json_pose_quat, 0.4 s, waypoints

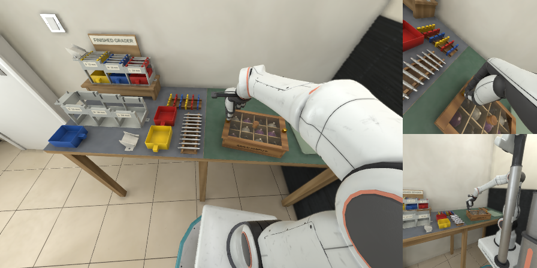R 559 121 110, -2 -1 -100, 99 17 -3, 0, tips 20 58 176, 24 72 178, 9 62 96, -14 58 85, -30 57 77. Base. Camera 16 169 614, 63 10 -77, 16 -99 0
{"arm": {"position": [0.559, 0.121, 0.110], "rotation": [0.006, -0.645, -0.764, 0.012], "gripper": 0.000, "thumb": [0.020, 0.058, 0.176], "index": [0.024, 0.072, 0.178], "middle": [0.009, 0.062, 0.096], "ring": [-0.014, 0.058, 0.085], "little": [-0.030, 0.057, 0.077]}, "base": [0.000, 0.000, 0.000]}

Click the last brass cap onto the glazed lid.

{"arm": {"position": [0.558, 0.119, 0.095], "rotation": [0.008, -0.644, -0.764, 0.015], "thumb": [0.022, 0.068, 0.172], "index": [0.026, 0.058, 0.173], "middle": [0.009, 0.063, 0.094], "ring": [-0.014, 0.060, 0.084], "little": [-0.030, 0.057, 0.076]}}
